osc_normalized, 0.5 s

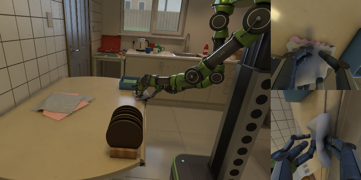R 527 -275 815, 86 13 -49, -48 -7 -87, 41, tips 0 -29 145, 12 29 146, -12 28 146. L 596 -245 805, 19 -36 -91, 43 -81 40, 13, tips 0 15 145, 12 -15 147, -12 -15 146. Base. Camera 566 1030 1342, 4 -93 -36, -100 -6 6

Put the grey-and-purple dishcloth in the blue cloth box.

[0.010, -0.089, 0.011, 0.000, 0.000, 0.000, 0.35, 0.000, 0.000, 0.000, 0.000, 0.000, 0.000, 0.000, 0.000, 0.000, 0.000, 0.000, 0.000, 0.000, 0.000, 0.000, 0.75, 0.000, 0.000, 0.000, 0.000, 0.000, 0.000, 0.000, 0.000, 0.000, 0.000, 0.000, 0.000]
